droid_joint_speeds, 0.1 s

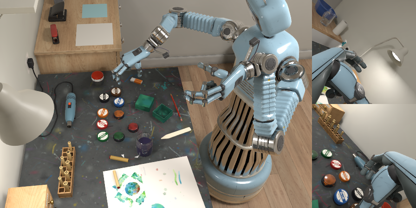R joints 35 77 -11 120 49 -72 49, 584 -309 159, 2 0 -100, 100 -9 2, 90, tips 16 34 128, 26 141 127, 6 142 127, -9 63 72, -20 60 63. L joints 74 43 1 129 30 -102 124, 583 135 507, 58 -82 -6, -81 -58 10, 108, tips 16 -23 126, 26 -155 127, 6 -155 127, -9 -63 72, -21 -61 63. Torso joints 276. Camera 1113 693 1216, -38 -56 -74, -84 53 4

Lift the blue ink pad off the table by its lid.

[0.00, -0.35, -0.31, -0.39, -0.40, 0.30, -0.13, 0.34, 0.000, 0.013, 0.001, 0.000, -0.021, 0.000, 0.000, -0.020, 0.000, 0.000, 0.000, 0.000, 0.000, 0.000, 0.000, 0.00, 0.00, 0.00, 0.00, 0.00, 0.00, 0.00, 0.00, 0.000, 0.000, 0.000, 0.000, 0.000, 0.000, 0.000, 0.000, 0.000, 0.000, 0.000, 0.000, 0.000, 0.000, 0.000, 0.000]
